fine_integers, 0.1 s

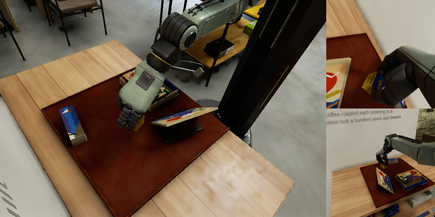R 596 301 115, 20 -19 -96, 70 71 0, 38, tips 19 26 148, 31 83 150, 8 83 150, -14 51 68. Base. Camera 667 674 591, -26 -61 -75, -96 28 10
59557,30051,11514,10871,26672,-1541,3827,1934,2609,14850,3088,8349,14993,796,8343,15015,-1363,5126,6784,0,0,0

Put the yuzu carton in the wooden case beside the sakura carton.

58080,26363,11338,8734,27375,-1248,2329,1999,3602,14679,3030,7883,14905,774,7853,14847,-1359,5091,6800,-13,0,4
